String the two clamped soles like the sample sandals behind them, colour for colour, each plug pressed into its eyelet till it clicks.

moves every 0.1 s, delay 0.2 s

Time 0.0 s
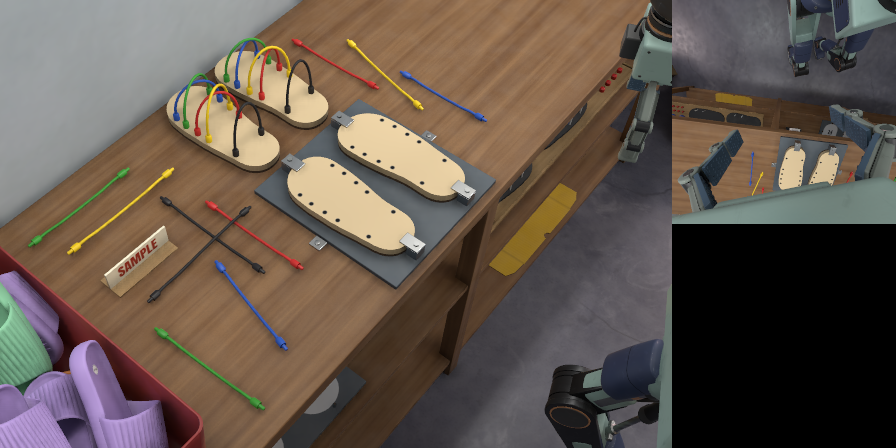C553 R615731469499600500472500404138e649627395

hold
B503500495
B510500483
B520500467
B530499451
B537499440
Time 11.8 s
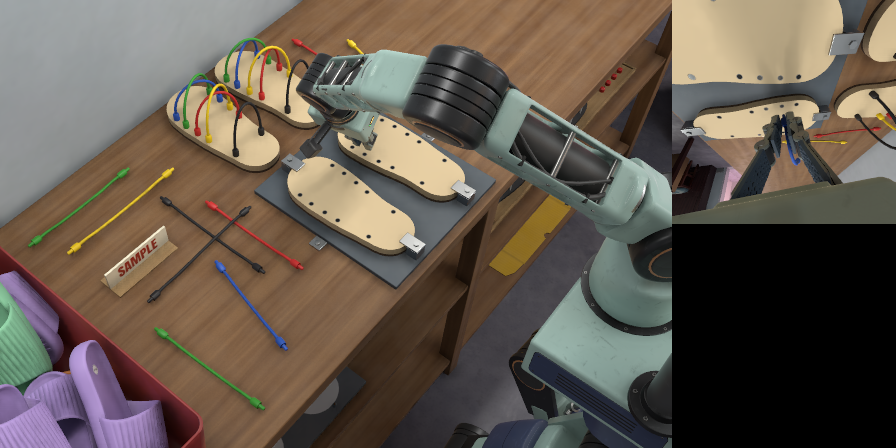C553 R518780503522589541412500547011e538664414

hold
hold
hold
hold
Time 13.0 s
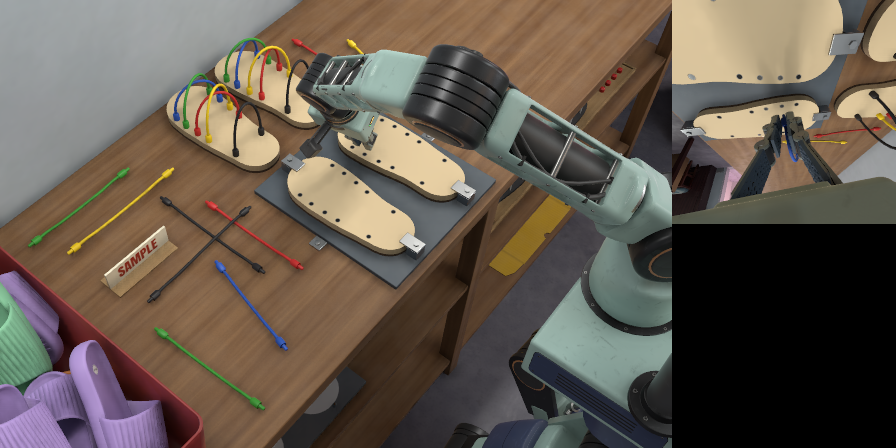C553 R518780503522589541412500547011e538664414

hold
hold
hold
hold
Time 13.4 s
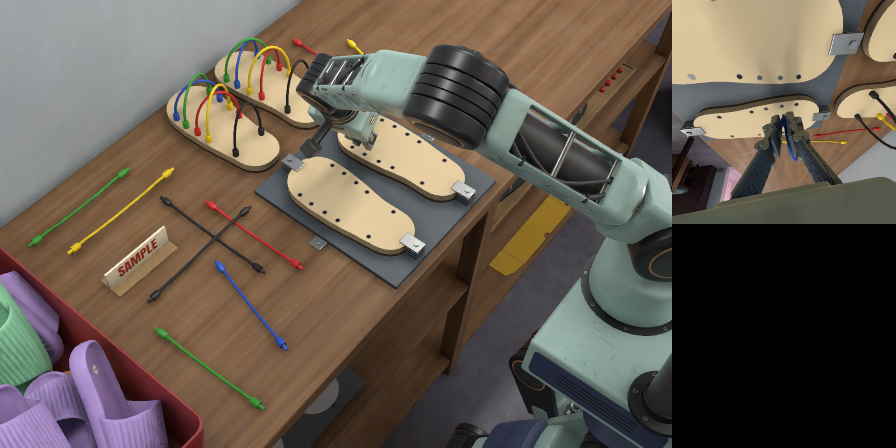C553 R518780503522589541412500547011e538664414

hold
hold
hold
R500501499
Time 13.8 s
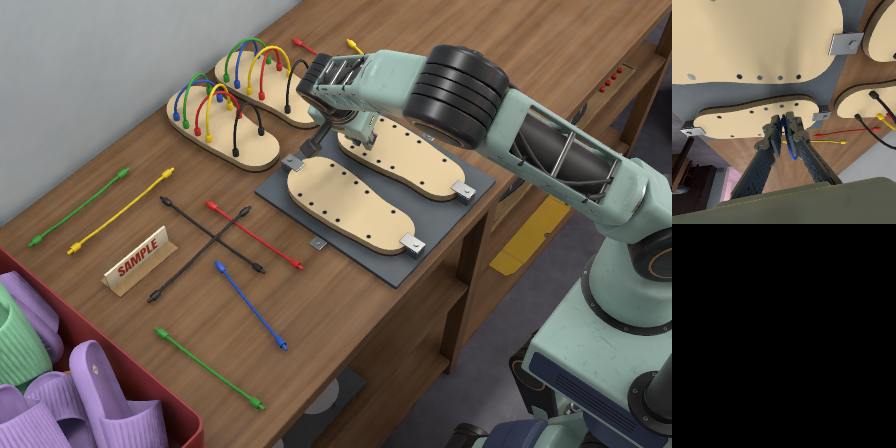C553 R518780503522589541412500547011e538664414

R499503499
R499505498
R499505498
R499505498501500499500
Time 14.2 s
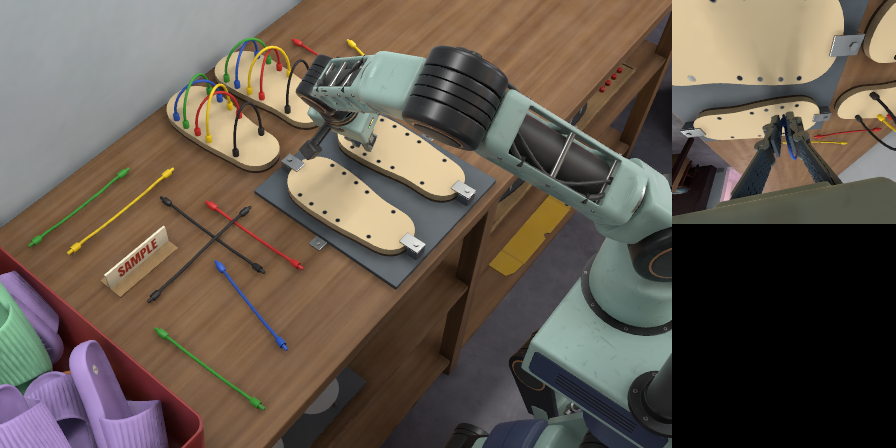C553 R518781503522589541412500547011e538665414

R499505498
R499505499
R499505500
R500505500
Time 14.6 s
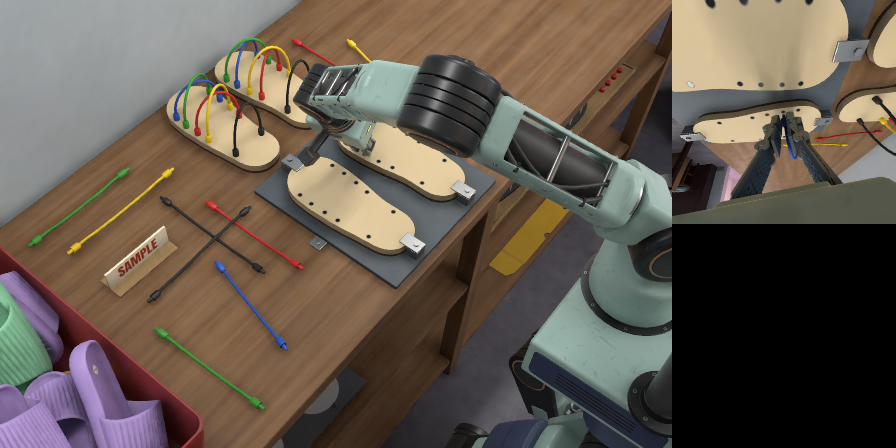C553 R517783502523588542412501547011e537667413

R500505500
R500505500
R500505500
R500506499
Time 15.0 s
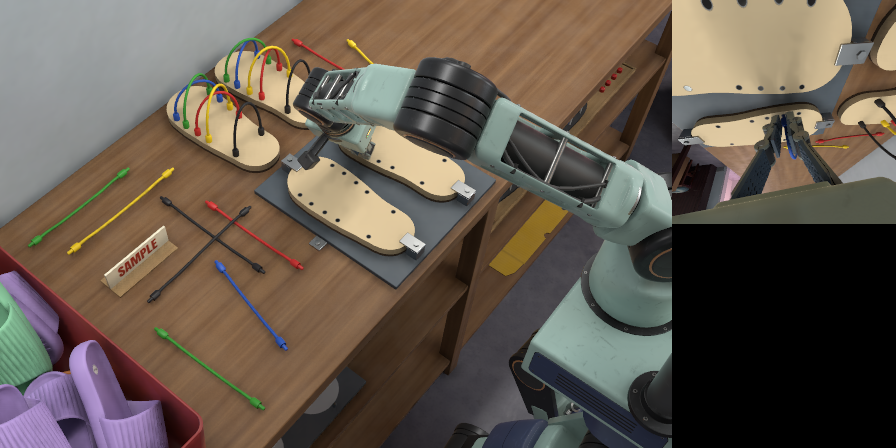C553 R517785502523588542412501547011e536668414

R500508499
R500509499
R501510499
R501512499
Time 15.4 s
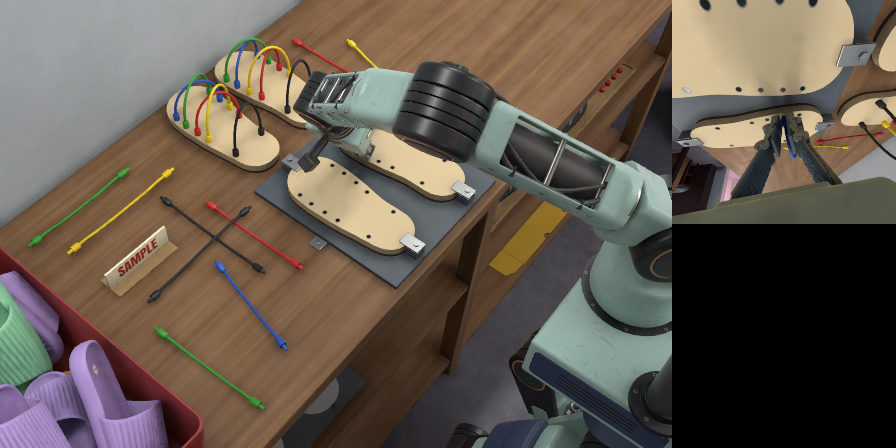C553 R517786502523588542412500547011e535669413

R501513499
R501514499
R501513498
R501514498
